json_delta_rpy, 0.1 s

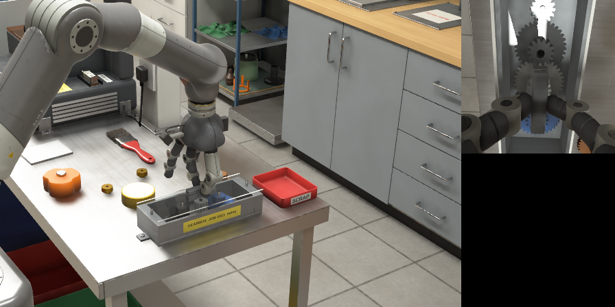R 634 94 94, 0 0 -100, 7 100 0, 10, tips 0 -17 175, 30 96 176, 0 16 178, -30 100 175. Camera -233 -1142 919, 55 71 -44, 80 -60 2

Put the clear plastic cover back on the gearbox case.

{"arm": {"position": {"x": 0.0, "y": -0.2, "z": -1.6}, "grip": 0.00}}
